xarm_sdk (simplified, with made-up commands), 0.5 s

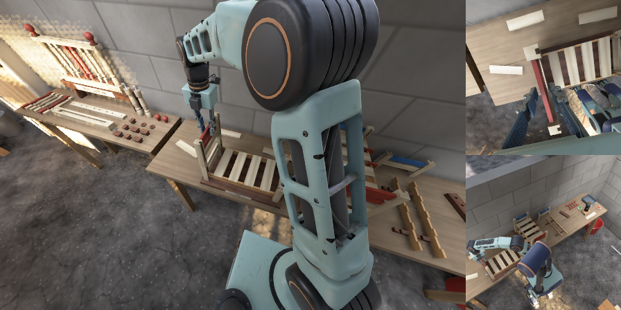R 386 421 278, 0 -1 -100, 4 -100 1, 30. Base. Camera -10 161 713, 57 21 -80, 35 -94 0
arm.set_servo_cartesian([386.1, 420.8, 277.6, 179.7, -0.1, 2.0])
arm.set_gripper_position(187)
base.move(0.0, 0.0, 0.0)

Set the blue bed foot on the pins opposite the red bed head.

arm.set_servo_cartesian([395.2, 397.3, 321.8, 179.7, 0.0, 2.0])
arm.set_gripper_position(236)
base.move(0.0, -0.2, 0.0)
